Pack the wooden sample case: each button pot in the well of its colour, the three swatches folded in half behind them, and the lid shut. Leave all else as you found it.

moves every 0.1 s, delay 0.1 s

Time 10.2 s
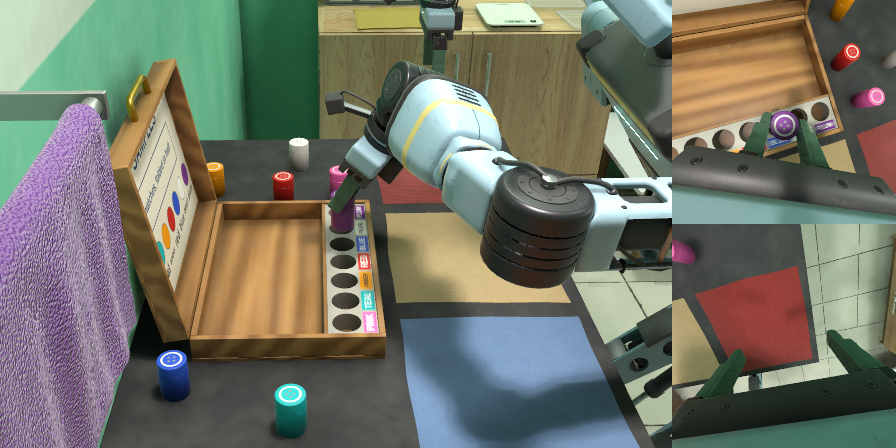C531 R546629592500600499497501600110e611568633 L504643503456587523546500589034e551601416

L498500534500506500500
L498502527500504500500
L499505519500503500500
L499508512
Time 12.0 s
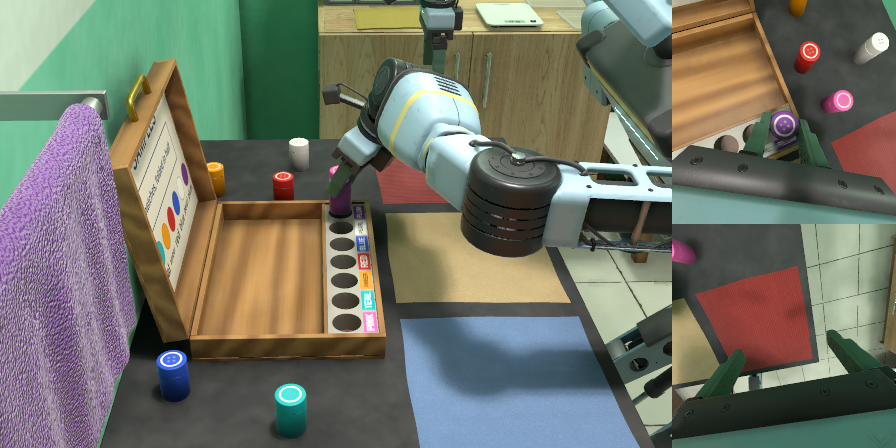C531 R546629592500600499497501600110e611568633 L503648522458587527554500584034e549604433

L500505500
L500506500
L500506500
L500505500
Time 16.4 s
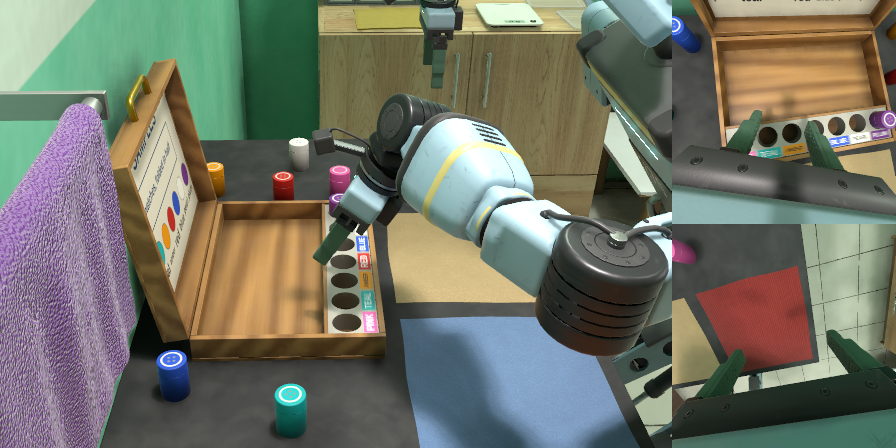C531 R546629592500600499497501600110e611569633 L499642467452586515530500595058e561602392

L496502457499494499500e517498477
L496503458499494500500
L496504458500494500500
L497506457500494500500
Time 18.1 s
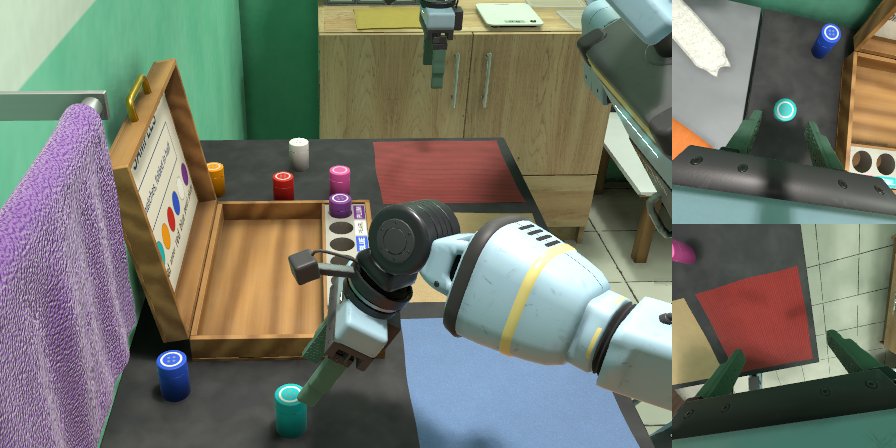C531 R546629592500600499497501600110e611568633 L494649413450587502505500600058e585607367

L497504500
L495507500
L494509500
L493512501501501500500
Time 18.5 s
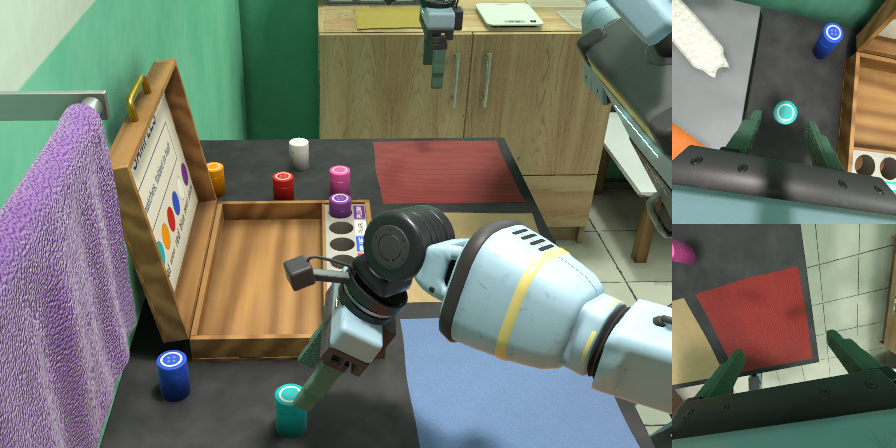C531 R546629592500600499497501600110e611568633 L492651413450587502505500600058e584607367

L492514501e494502504
L492514500
L493511500
L495507500
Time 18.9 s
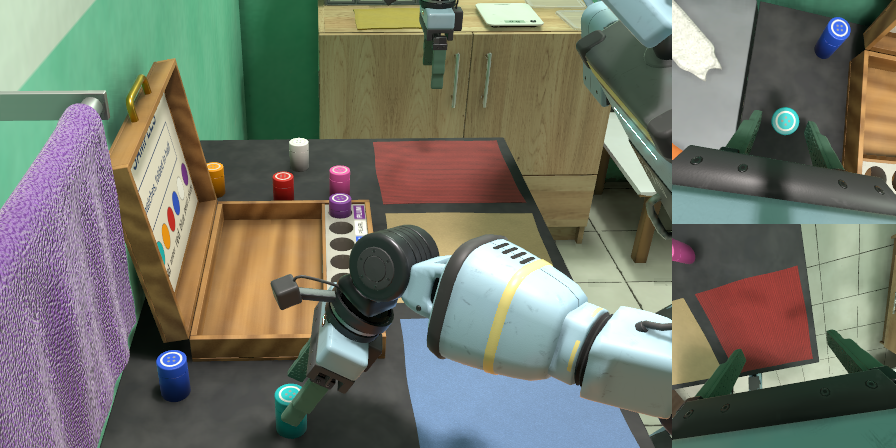C531 R546629592500600499497501600110e611569633 L489656413450587503505500600058e582609369

L497505500
hold
hold
L500500500500500501494
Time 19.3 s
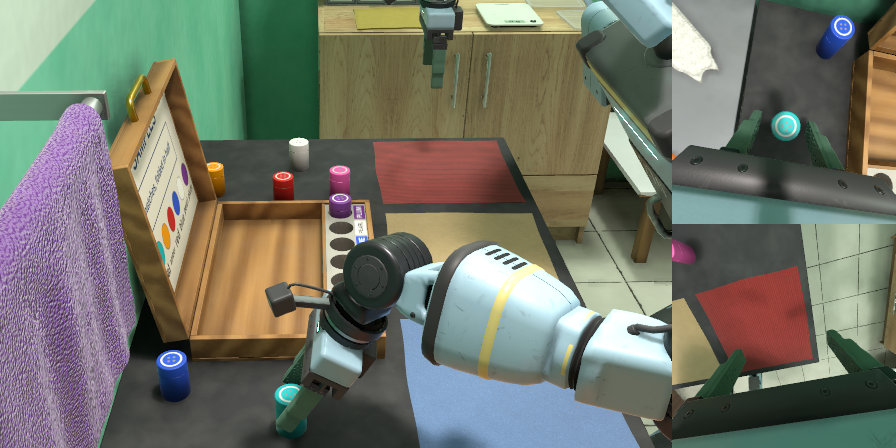C531 R546629592500600499497501600110e611569633 L488658413450587503506500600058e581610369

hold
L500500500500500500494
hold
L500500500500500500494
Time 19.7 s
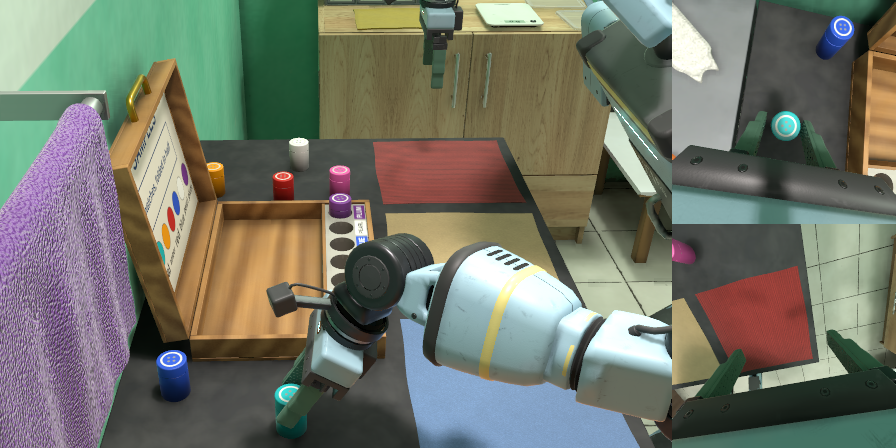C531 R546629592500600499497501600110e611569633 L488658413450586503506500600046e581610369

hold
L500500500500500500494
hold
L500500500500500500494
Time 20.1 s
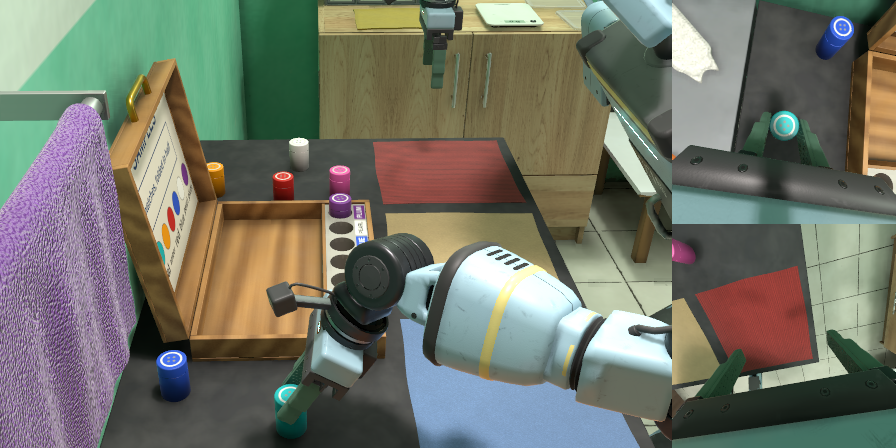C531 R546629592500600499497501600110e611569633 L488658413450586503506500600035e581610369

hold
L500500500500500500494
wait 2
L500495500
L500489500
L500483501
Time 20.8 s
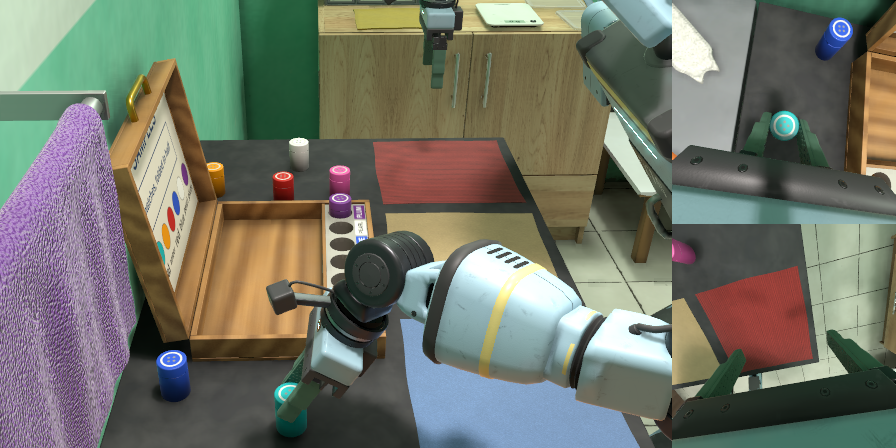C531 R546629592500600499497501600110e611569633 L488657413450586503506500600035e581610369

L501478503
L503473510500501500500
L506472517500502500500
L508480525500503500500
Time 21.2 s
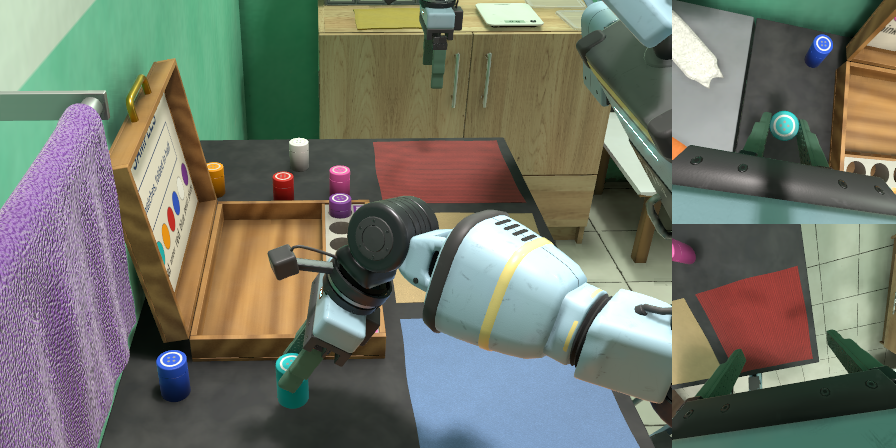C531 R546629592500600499497501600110e611569633 L489647416450586504507500600035e581606370

L510491531500505499500
L511497536500507499500
L512499538500508500500e491497508
L513500540500509500500e491495509
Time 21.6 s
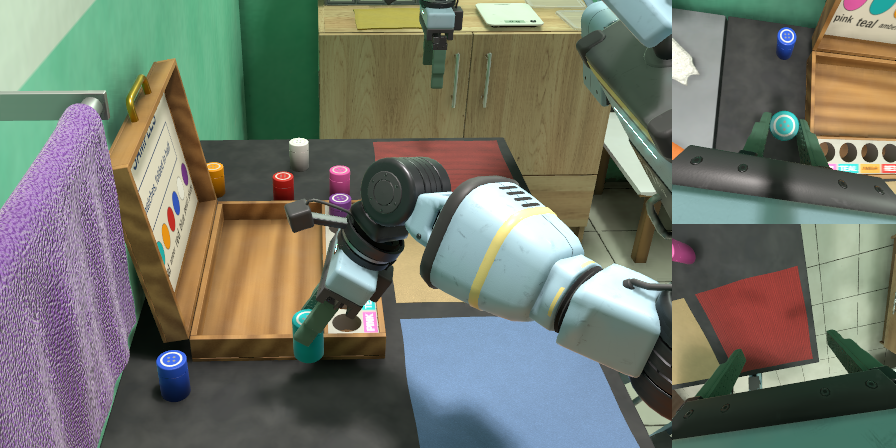C531 R546629592500600499497501600110e611569633 L493643430451587508515500599035e578604372

L514500541500510500500
L513501541500510500500
L513502539500510500500
L512499537500509500500
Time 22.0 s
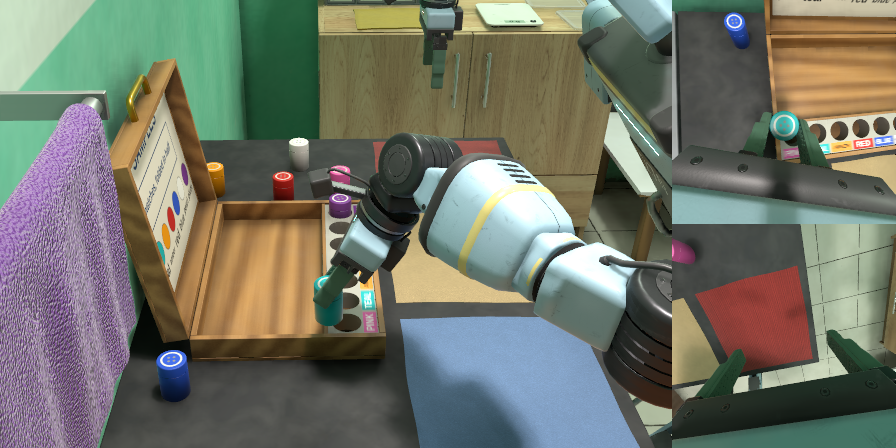C531 R546629592500600499497501600110e611568633 L499643448452587514529500596035e573603377

L511500534500507500500
L509503527500505500500
L506506518501503500500
L504509511
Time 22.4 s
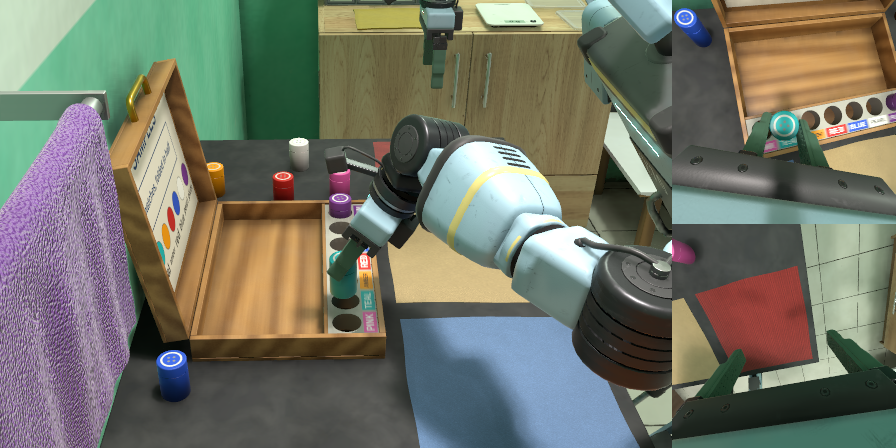C531 R546629592500600499497501600110e611568633 L504644461454587519538500592035e568603383

L502509507500501500500
L501505504
hold
hold
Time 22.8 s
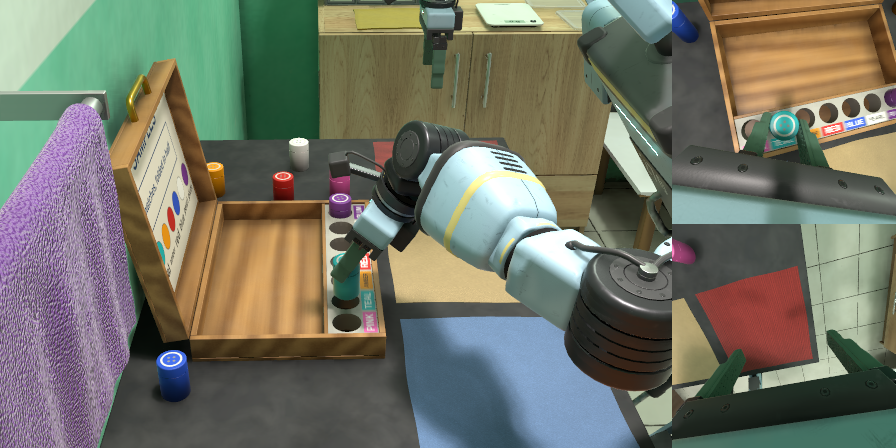C531 R546629592500600499497501600110e611568633 L504647464454587520539500592035e567605384

hold
L500501499
L499502499
L499504499
L499505500
L500505500
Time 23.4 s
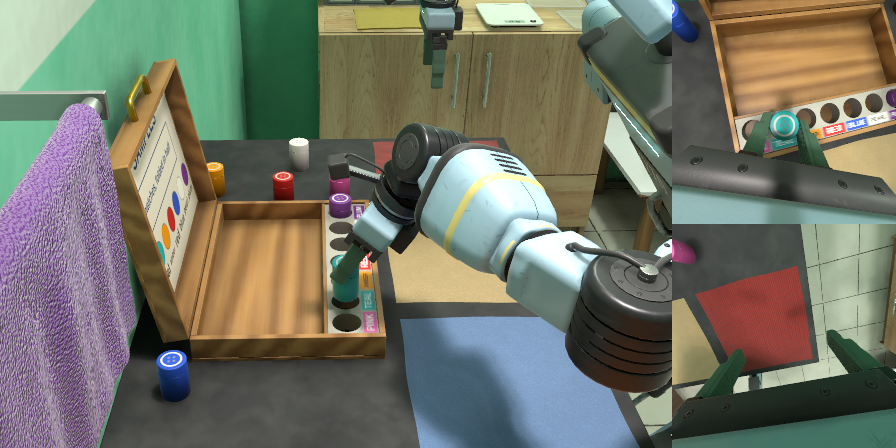C531 R546629592500600499497501600110e611568633 L504647464454587520539500592035e567605384

L500505500
L500505500
L500505500
L500505500
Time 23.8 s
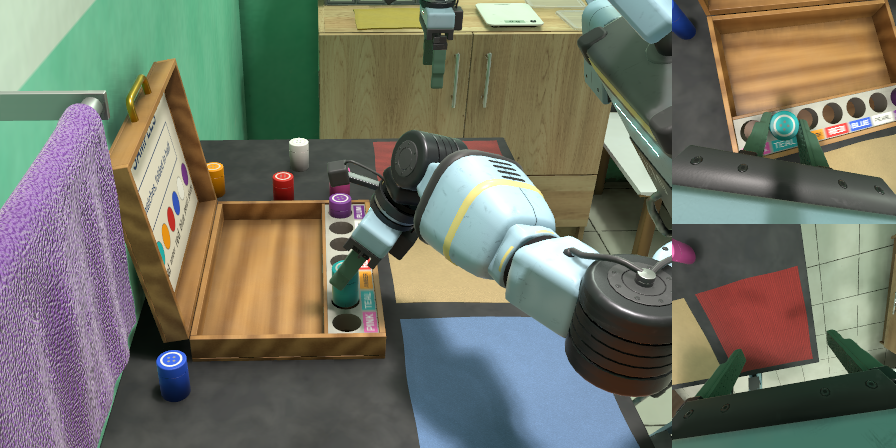C531 R546629592500600499497501600110e611568633 L504650464454587520539500592035e567607384

L500505500
L500505500
L500505500
L500505500
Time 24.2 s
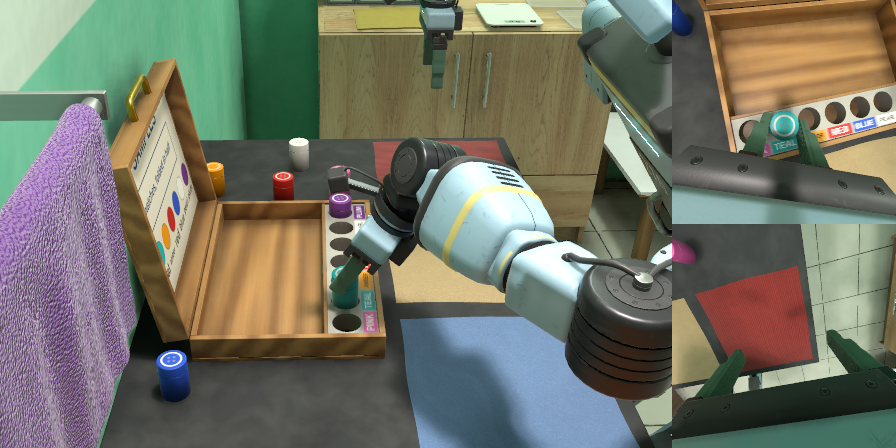C531 R546629592500600499497501600110e611568633 L504652464454587520539500592035e567608384

L500505500
L500505500
L500505500
L500505499
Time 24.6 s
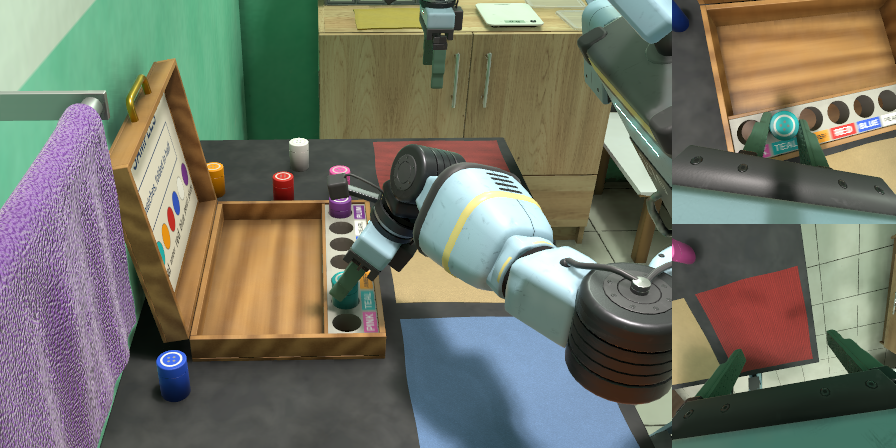C531 R546629592500600499497501600110e611568633 L504654464454587520539500592035e567609384

L500505499
L501505500
L501505501
L500505500
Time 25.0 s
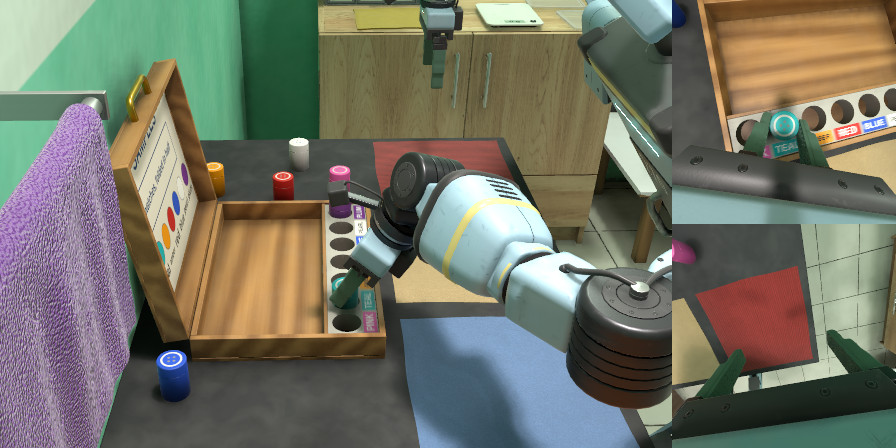C531 R546629592500600499497501600110e611568633 L504656463454586520539500592035e567610384

L500500500500500500500
L500500500500500499500
hold
hold
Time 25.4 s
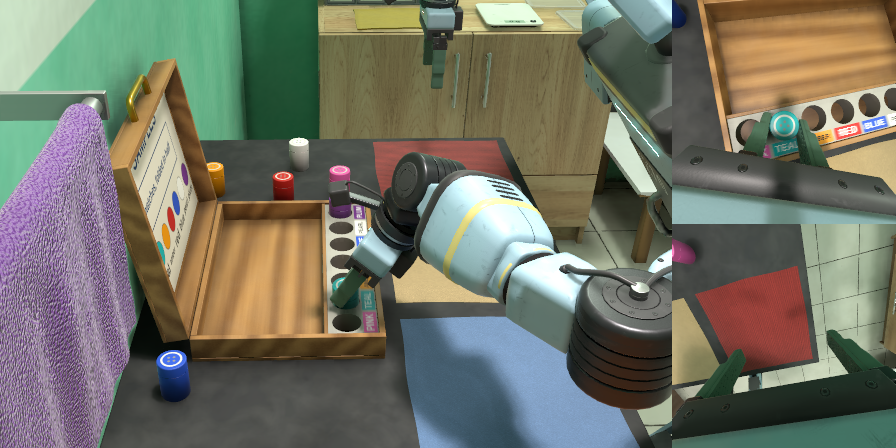C531 R546629592500600499497501600110e611568633 L504656463454586520539500592035e567610384

hold
hold
L500500500500500500514
hold
hold
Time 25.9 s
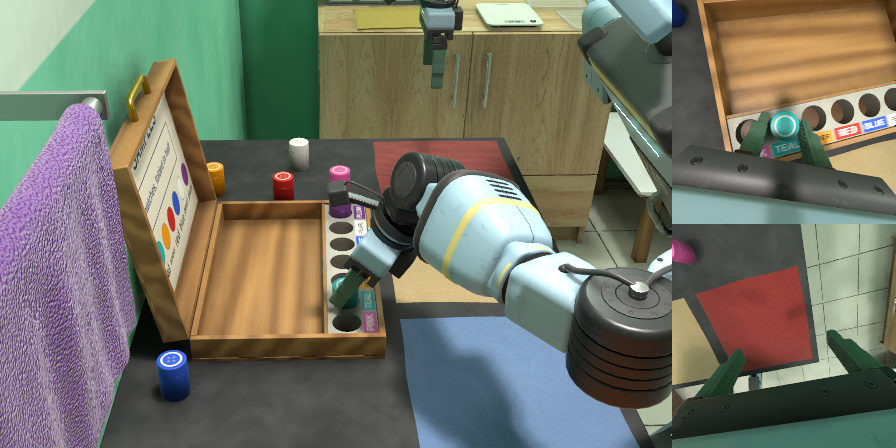C531 R546629592500600499497501600110e611568633 L504656463454587519539500592047e567610384

hold
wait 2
L501494500
L503488500
L503480500
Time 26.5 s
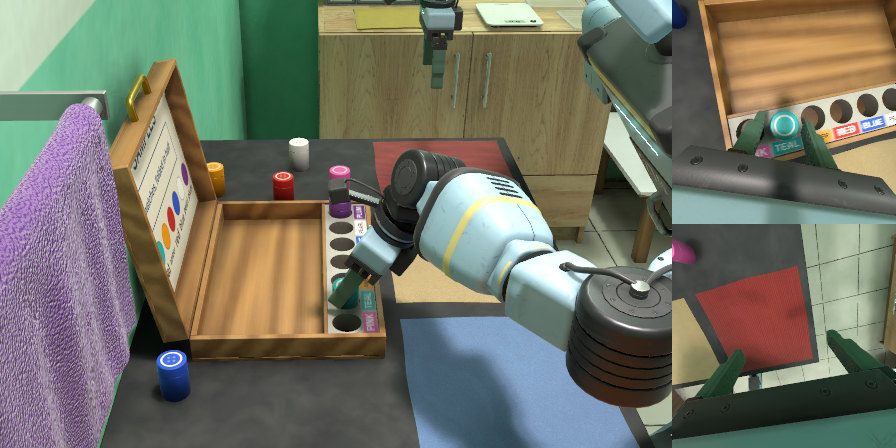C531 R546629592500600499497501600110e611568633 L504655463454587519539500592049e567610384

L502475499500500500504
L498478495
L492484490501499500506
L480489482501497501500
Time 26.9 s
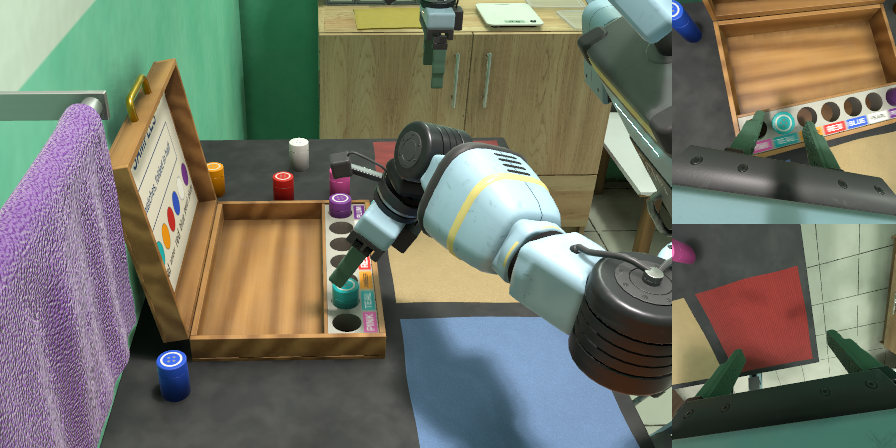C531 R546629592500600499497501600110e611568633 L504645462454587520539500592056e567605383

L469492475501496503503
L462494471501496503500
L459496470501496503500
L460498471501496504500
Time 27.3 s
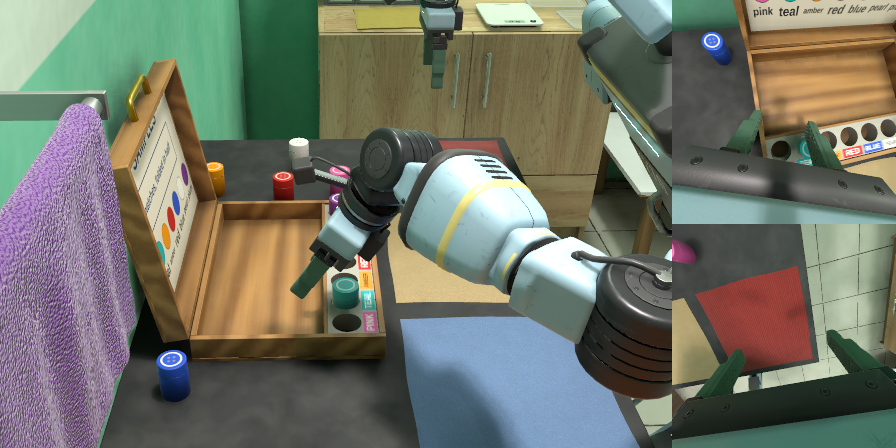C531 R546629592500600499497501600110e611568633 L490642451450585518534500594058e569605382

L463500472501496504500
L465503473501496503500
L467506474501496503503
L468510475501496503500
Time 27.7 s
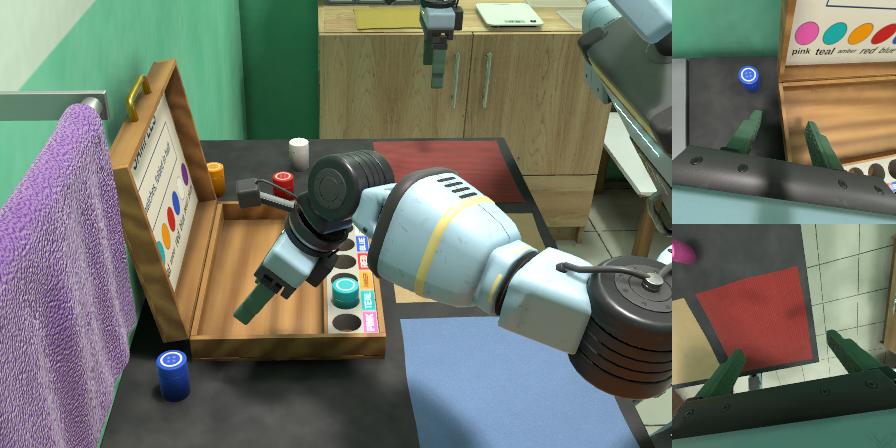C531 R546629592500600499497501600110e611568633 L474642439445582517528499596058e567607383

L469512476500497503500
L473512479500497503500
L478510484501497503500
L485509489
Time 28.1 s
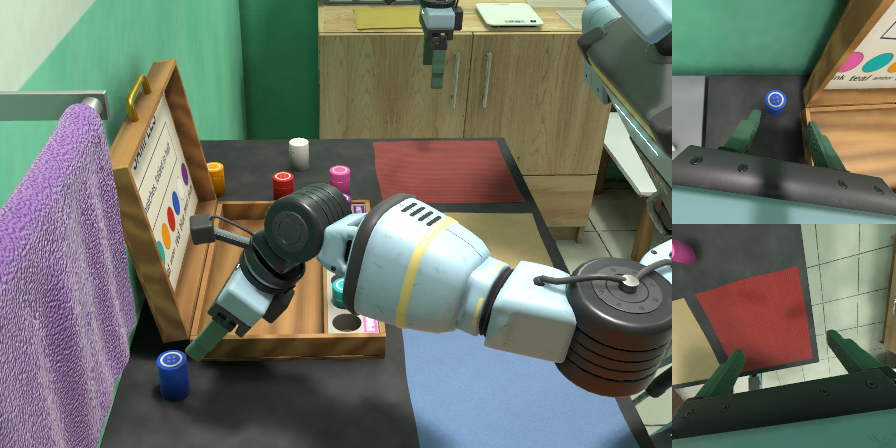C531 R546629592500600499497501600110e611568633 L462647429441580515524500597061e565610387

L491506493500499501500
L495502496
hold
hold
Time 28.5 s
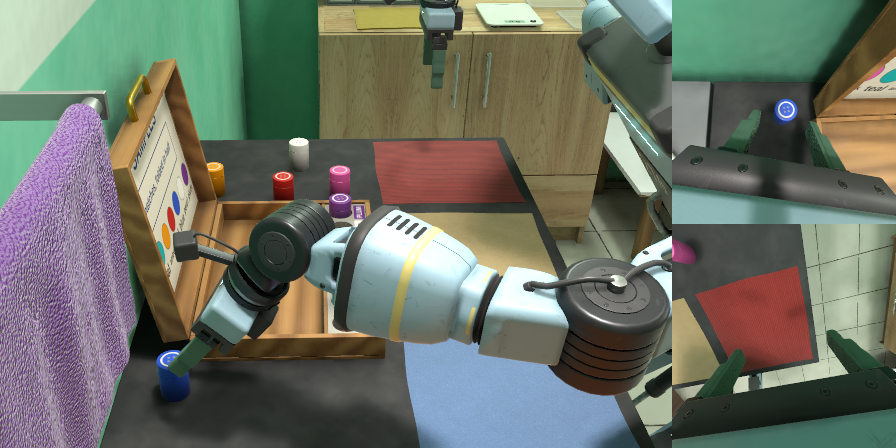C531 R546629592500600499497501600110e611568633 L458649426440579514522499597061e563611389

hold
L499502500500500500497
L497504501
L495507502500499500500
L493509503500499500497
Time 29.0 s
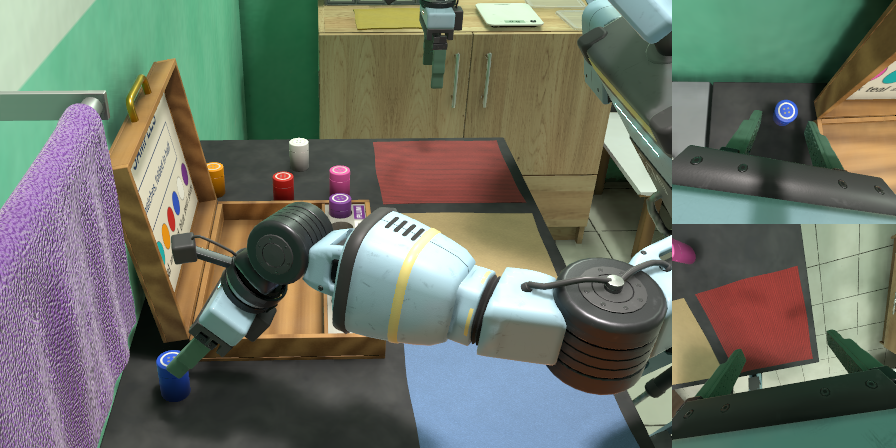C531 R546629592500600499497501600110e611568633 L457650426440579514522499597058e563611390

L491512503500499500500
L490513503500498500500
L491512503
L493509502499499500497
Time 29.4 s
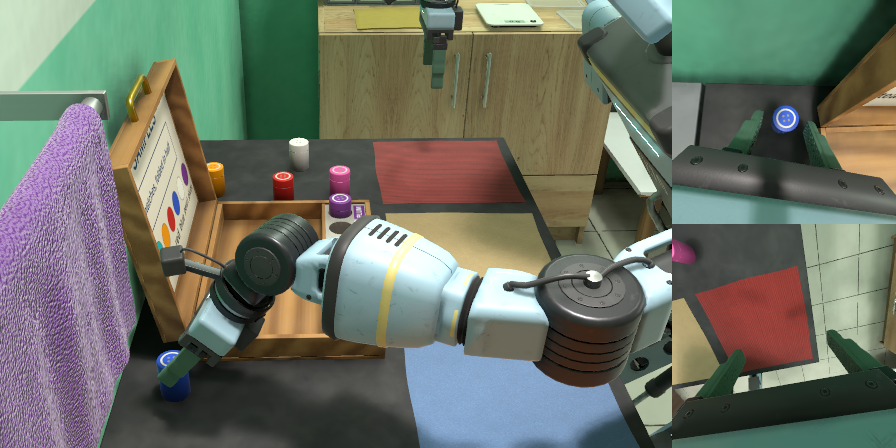C531 R546629592500600499497501600110e611568633 L453655428440579513520499598055e560613394

L495506502
L496504501500499501500
hold
L500501500
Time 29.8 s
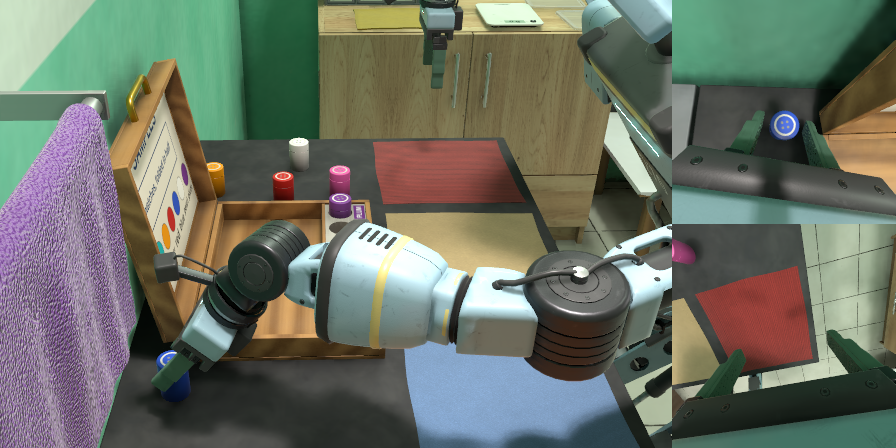C531 R546629592500600499497501600110e611568633 L451658428439579512519500598052e559615397

hold
L500501499500500500494
hold
L500500500500500500494
hold
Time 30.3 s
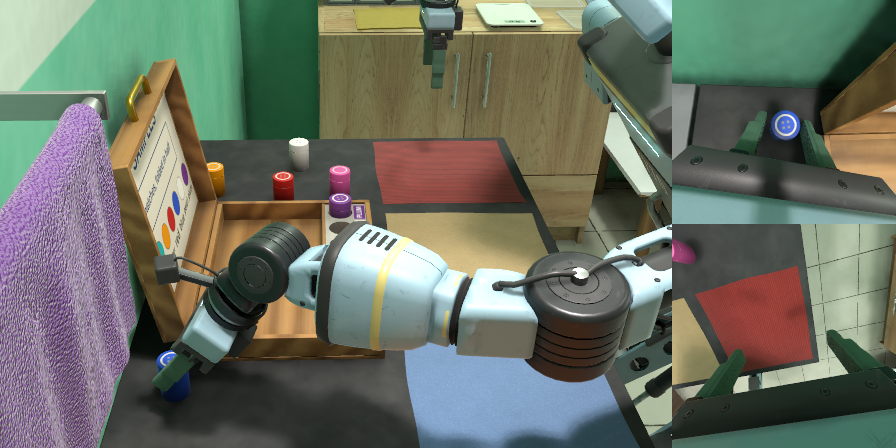C531 R546629592500600499497501600110e611568633 L451658428439579512519500598046e559615397

L500499500500500500494
L500500500
L500500500500500500494
hold
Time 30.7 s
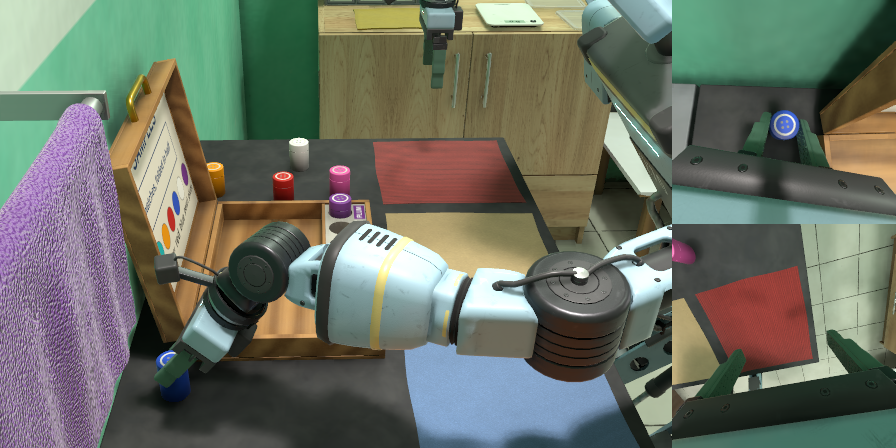C531 R546629592500600499497501600110e611568633 L451658428439579512519500598036e559615397

L500500500500500500494
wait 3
L500495500
L501490500
L504483500
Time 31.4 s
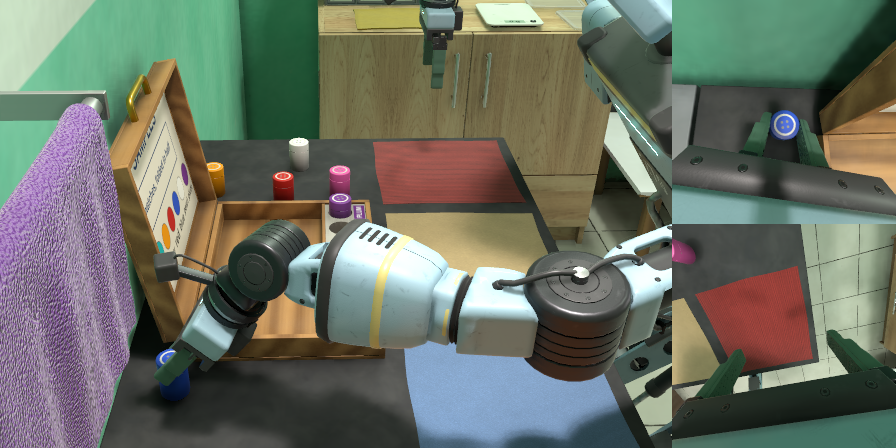C531 R546629592500600499497501600110e611568633 L451657428439579512519500598034e559615397

L508479501
L517474502e508485483
L526474503e512484477
L531480505
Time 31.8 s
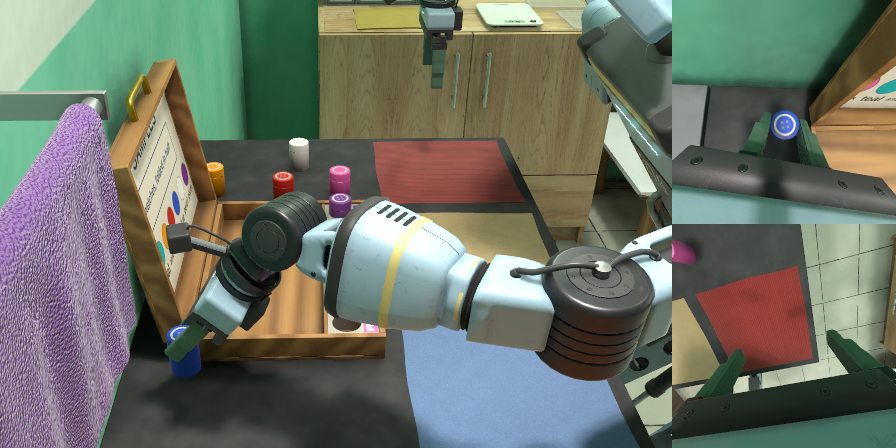C531 R546629592500600499497501600110e611568633 L457647429439578511519500598034e561610393

L532490509500501499500
L531496518500503499500
L530498526500504499500
L528499532500504499500
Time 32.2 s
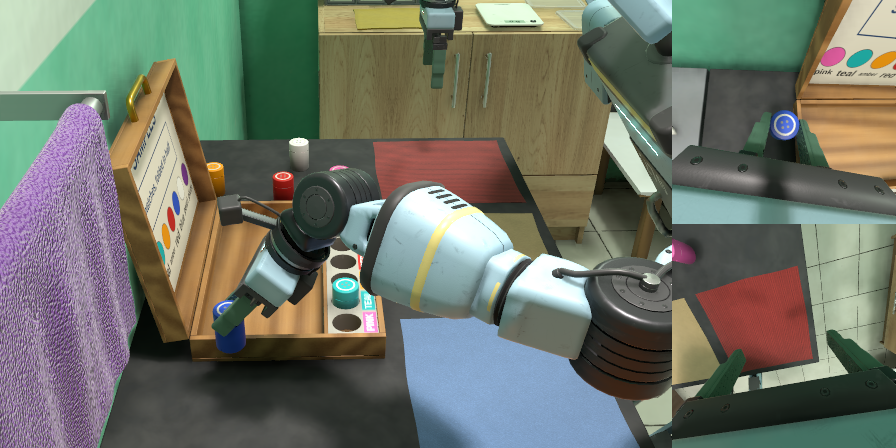C531 R546629592500600499497501600110e611568633 L470643435440579513521500598034e567607383

L525499534500505500500
L523500535500506500500
L521501534500505499500
L519500535500505499500
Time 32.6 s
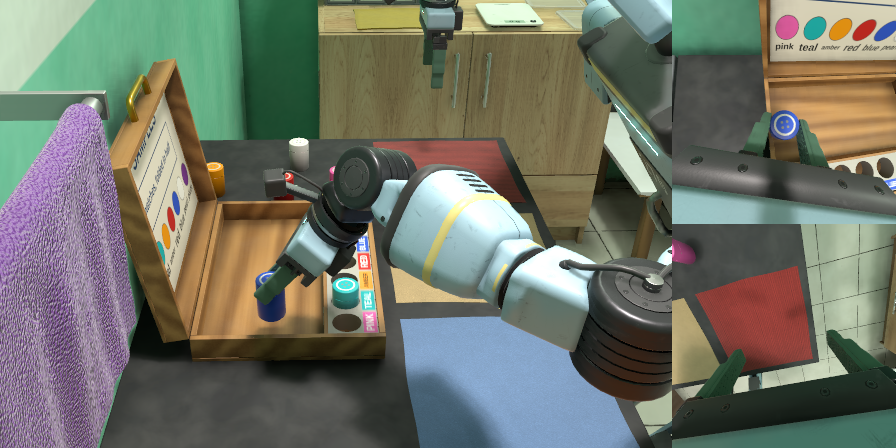C531 R546629592500600499497501600110e611568633 L481643449441579517528500596034e568607383

L517500537500506500500
L516500538500506500500
L516501538500506500500
L515501539500506500500e489497517
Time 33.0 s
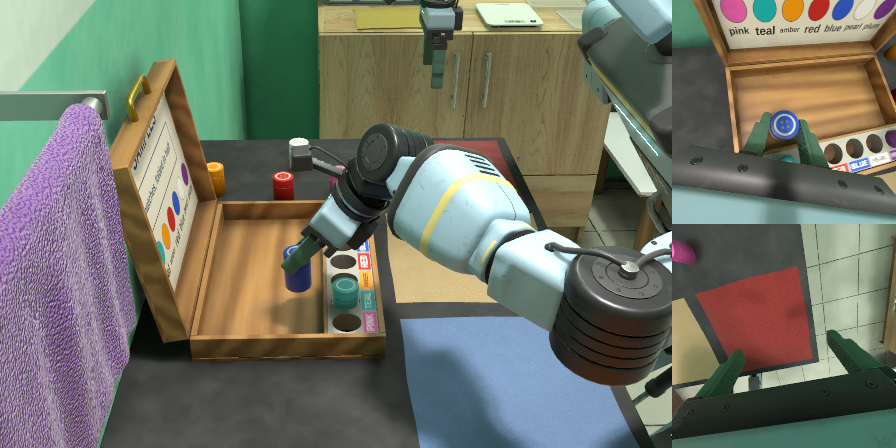C531 R546629592500600499497501600110e611568633 L489643465443579522536500593034e564607388

L515501539501506500500e489496518
L515500539501506500500
L515501537500505500500
L515501536500504500500
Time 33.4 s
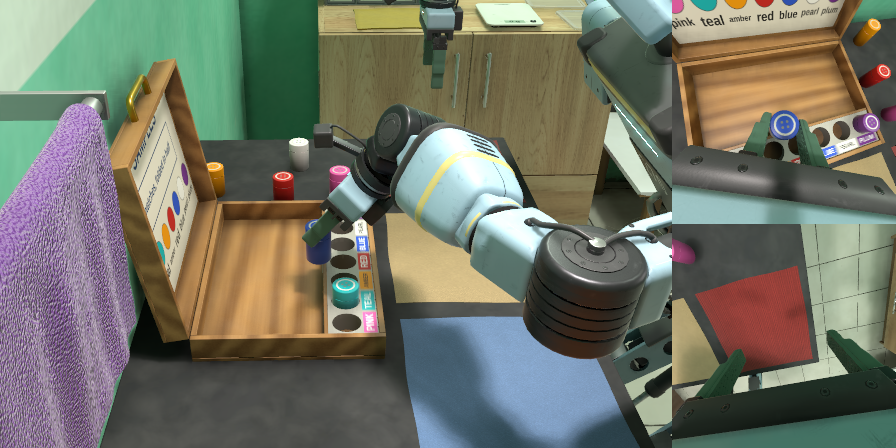C531 R546629592500600499497501600110e611568633 L496643482445579527544500590034e559606395

L515502534
L513504527500501500500
L511505521
L508506514
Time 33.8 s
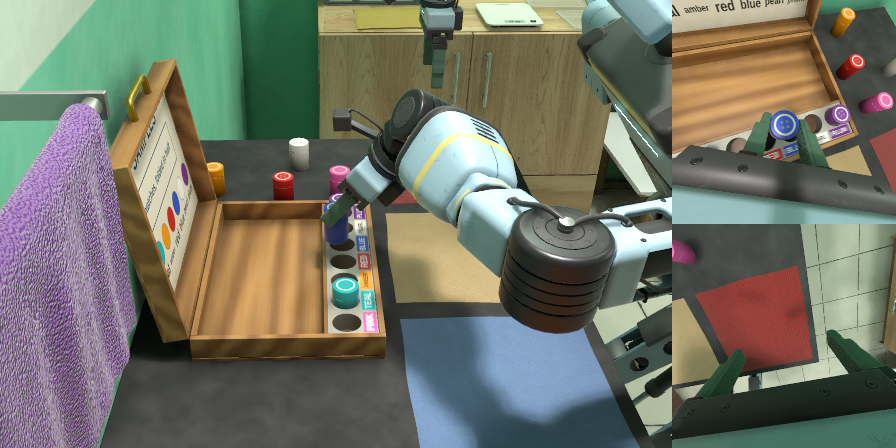C531 R546629592500600499497501600110e611568633 L502645496446579529547500588034e554606406

L505506508
L503504504
hold
L500500500
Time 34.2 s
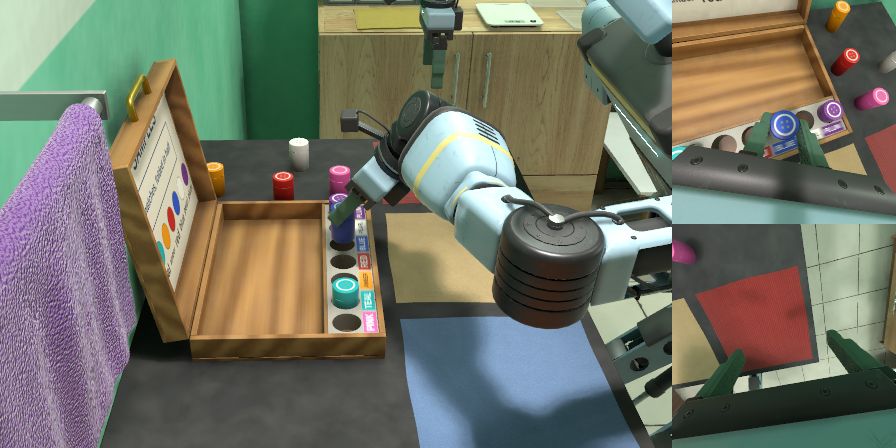C531 R546629592500600499497501600110e611568633 L504646499446579529547500588034e554607407

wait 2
L500502500
L500503501
L499505501
L499505501
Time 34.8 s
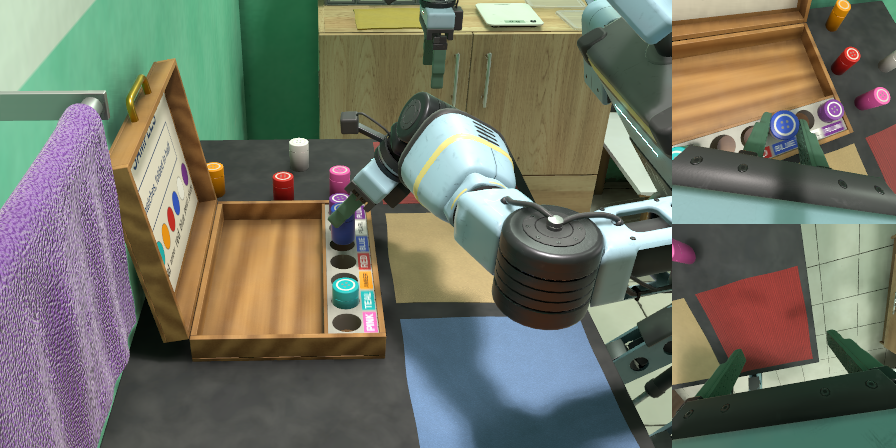C531 R546629592500600499497501600110e611568633 L504647499446579529547500588034e554608408

L500505500
L500505500
L500505499
L500505500
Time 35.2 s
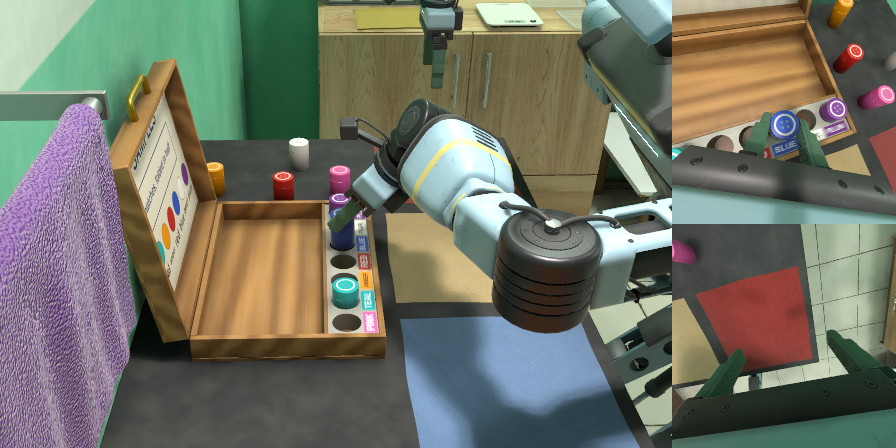C531 R546629592500600499497501600110e611568633 L503650499446579529547500588034e554609408

L500505500
L500505500
L500505500
L500505500
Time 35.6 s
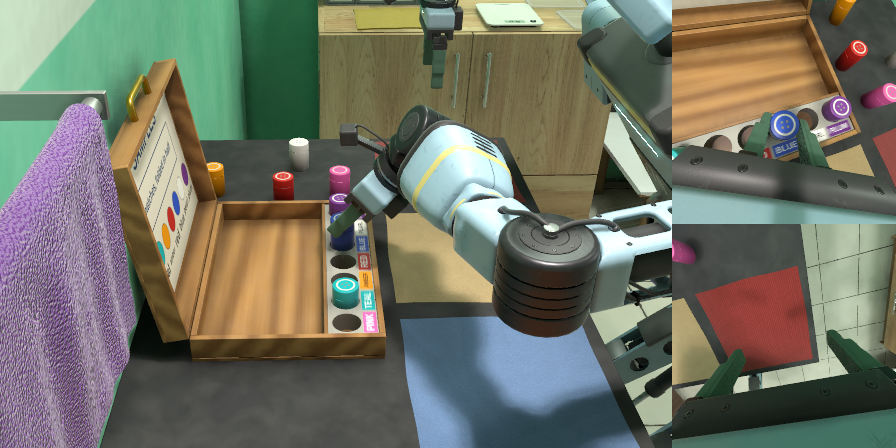C531 R546629592500600499497501600110e611568633 L503652499446579529547500588034e554610408

L500505500
L500505500
L500505500
L500506500
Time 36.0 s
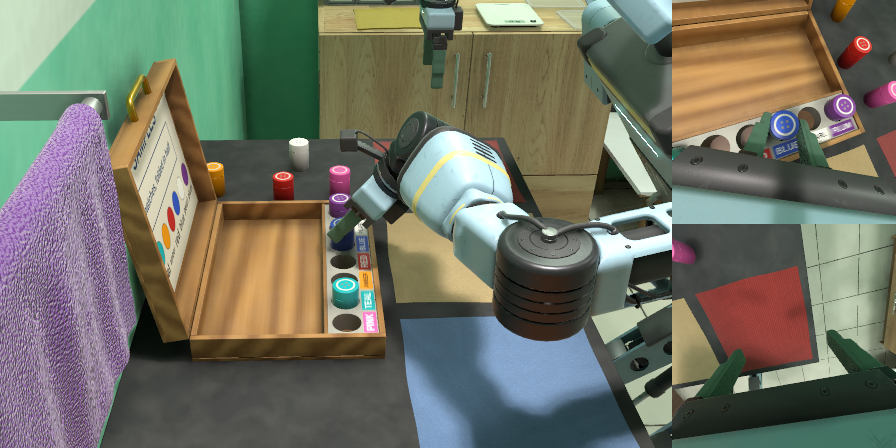C531 R546629592500600499497501600110e611568633 L503654499446579529547500588034e554611408

L500506500
L500505500
L500504500
L500504500
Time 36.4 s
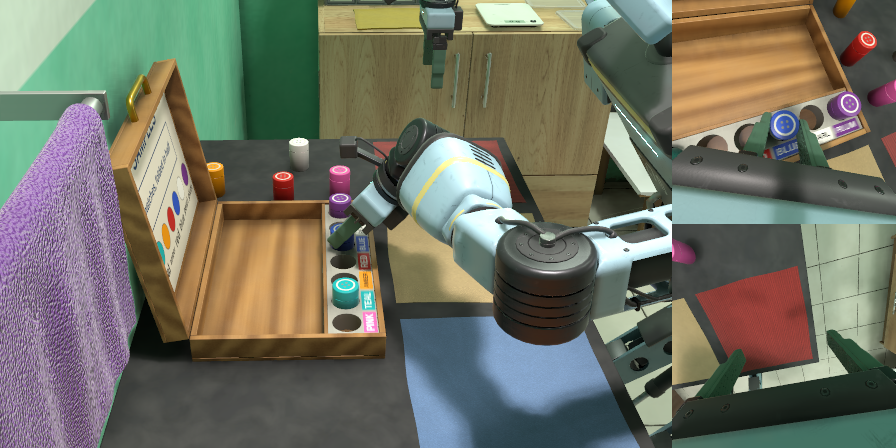C531 R546629592500600499497501600110e611568633 L503656499446579529547500588034e554613408

hold
L500500500
hold
hold
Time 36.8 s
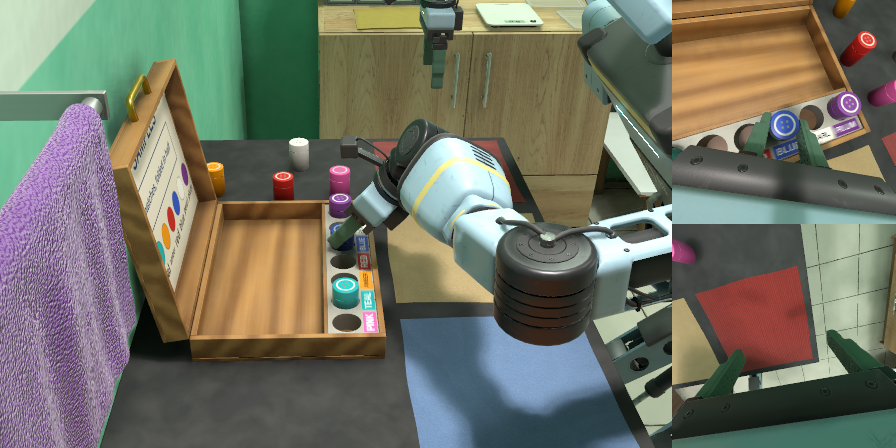C531 R546629592500600499497501600110e611568633 L503656499446579529547500588034e554613408

hold
hold
hold
L500500500500500500514
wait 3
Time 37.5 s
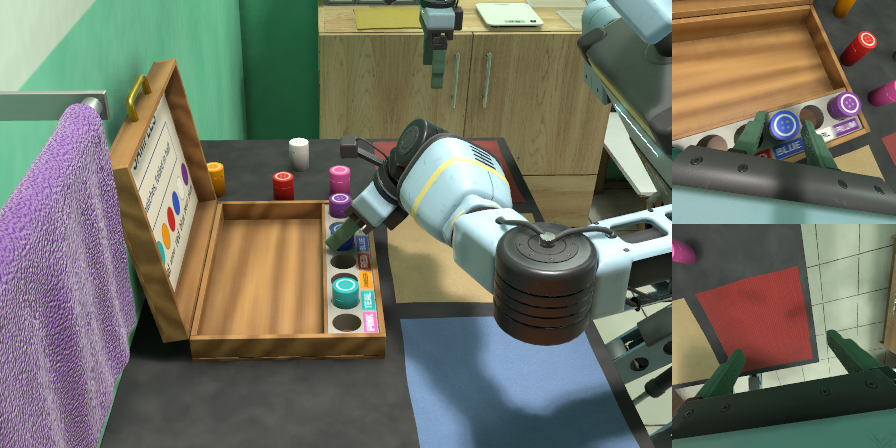C531 R546629592500600499497501600110e611568633 L503656499446579529547500588048e554613408

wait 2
L501495499
L501489499
L502481499
L504476498
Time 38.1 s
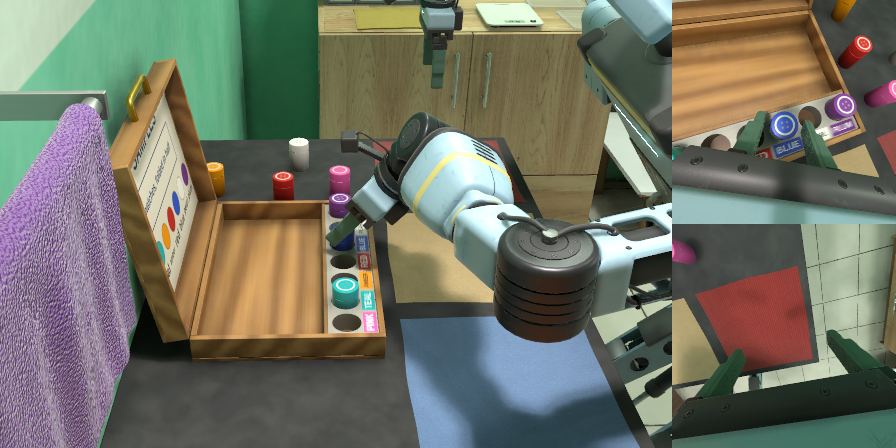C531 R546629592500600499497501600110e611568633 L504653499446579529547500588048e554611407

L505478496
L507485494500499499500
L508490492501497499500
L508492489501495498500
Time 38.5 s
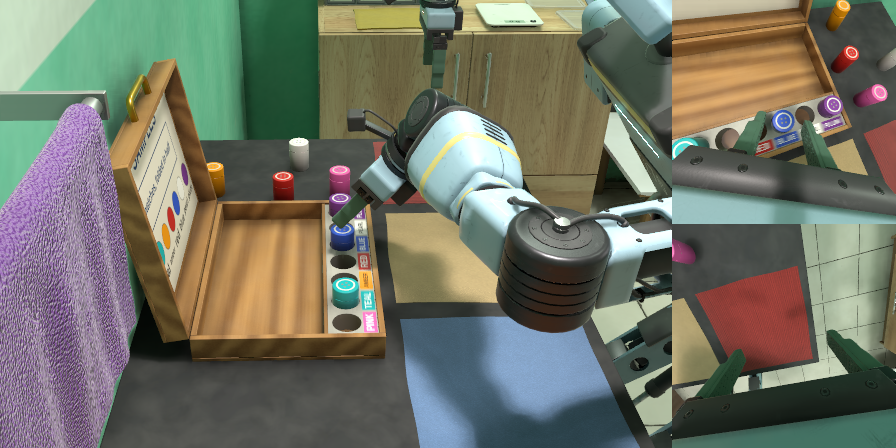C531 R546629592500600499497501600110e611568633 L506645497446579528546500589048e555607406

L509494486501492497500
L510495484502490497500
L511495481502489496500
L511495479502488495500
